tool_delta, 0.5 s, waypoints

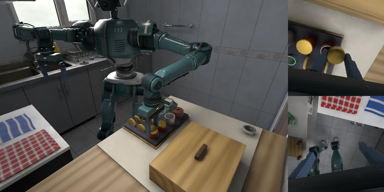R -459 288 741, 0 100 0, -96 0 28, 110. L 24 436 512, 0 100 -1, -64 -1 -77, 43. Base. Camera 534, -1 48 88, 100 3 0

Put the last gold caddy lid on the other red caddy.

R500500500 L491478510501499505494 B500500500
